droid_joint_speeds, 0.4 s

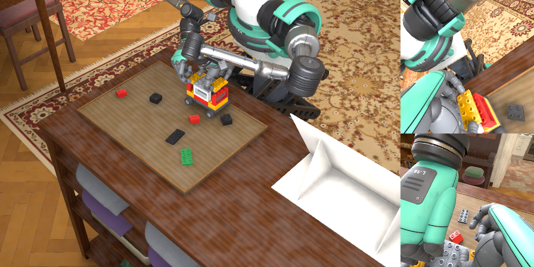R joints 120 26 -90 119 61 -58 102, 455 148 946, -6 52 -85, 97 24 8, 23, tips 16 20 106, 16 74 108, 6 43 74, -10 40 66, -21 39 60. L joints 119 55 -87 104 136 -114 -107, 404 206 944, 0 -2 -100, 98 21 0, 36, tips 15 -12 111, 15 -81 112, 7 -45 63, -10 -43 56, -22 -41 51. Torso joints 125. Base. Camera 1163 1217 1969, -40 -59 -70, -82 57 -1

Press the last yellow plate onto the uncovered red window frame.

[-0.01, -0.02, -0.01, 0.00, -0.03, -0.01, 0.03, 0.76, 0.000, 0.000, 0.000, 0.000, 0.000, 0.000, 0.000, 0.000, 0.000, 0.000, 0.000, 0.000, 0.000, 0.000, 0.000, 0.14, -0.07, -0.24, -0.02, -0.03, -0.01, 0.02, 0.79, 0.000, 0.000, 0.000, 0.000, 0.000, 0.000, 0.000, 0.000, 0.000, 0.000, 0.000, 0.000, 0.000, 0.000, 0.000, -0.003, 0.000, 0.000, 0.000]
